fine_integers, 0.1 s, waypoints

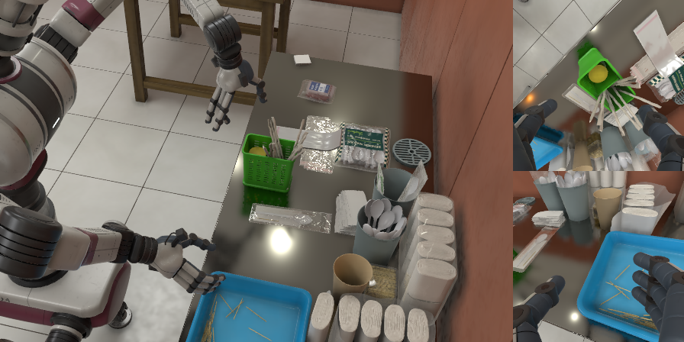R 600 -147 144, 83 30 -47, 34 -94 0, 81, tips 0 -50 145, 23 49 147, 0 49 146, -23 48 146. L 583 279 262, 26 3 -96, 69 69 21, 98, tips 0 58 145, 23 -99 132, 0 -57 146, -23 -101 131. Camera 802 -919 1272, -10 69 -72, 98 19 5
60019,-14679,14414,-25064,-4348,-15133,8101,0,-5013,14513,2303,4885,14663,0,4858,14631,-2303,4835,14621,58268,27886,26184,11342,26741,1914,9801,0,5844,14520,2303,-9872,13205,0,-5728,14646,-2303,-10100,13071

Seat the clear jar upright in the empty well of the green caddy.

59999,-14705,14283,-25078,-4345,-15124,8171,0,-5060,14511,2303,4932,14647,0,4889,14631,-2303,4866,14620,57581,27837,27395,11174,26385,2052,10053,0,6012,14512,2303,-10255,12896,0,-5831,14631,-2303,-10211,12954
